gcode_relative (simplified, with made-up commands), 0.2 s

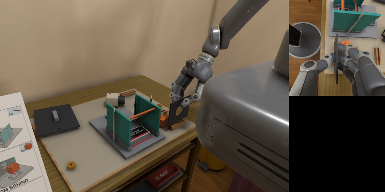R 473 -204 132, 5 47 -88, 100 3 7, 0, tips 0 -13 175, 30 9 178, 0 9 177, -30 9 178. Base. Camera 19 363 504, 69 -57 -45, -61 -79 7

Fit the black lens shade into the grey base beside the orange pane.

G91 G1 X3.2 Y4.6 Z43.1 A0.4 B-0.1 C0.0 S0.0
